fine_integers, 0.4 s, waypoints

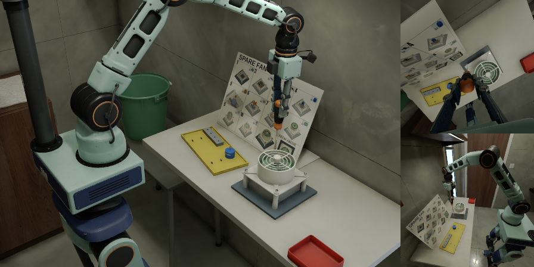R 569 -155 261, -1 0 -100, -28 -96 0, 31. Base. Camera -381 -992 955, 51 67 -54, 80 -61 0
56867,-15526,26141,-31093,4410,119,3097,0,0,0

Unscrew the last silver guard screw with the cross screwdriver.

56883,-15497,25871,-31106,4388,127,0,-23,11,-1
